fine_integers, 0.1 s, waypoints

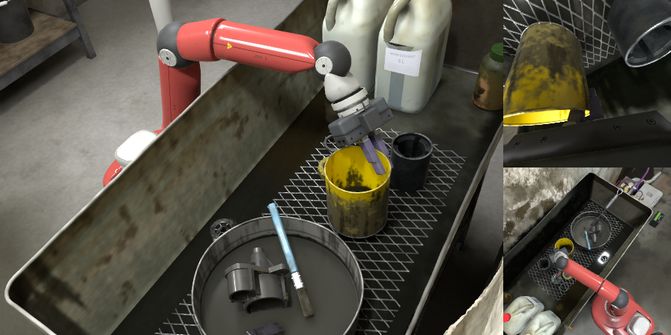R 630 -17 148, 62 -23 -75, 39 92 3, 9. Camera 861 -663 852, -46 53 -71, 82 55 -12
62971,-1657,14787,4935,23775,-1383,873

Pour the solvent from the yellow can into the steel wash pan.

62925,-2189,15351,5623,23817,-985,0
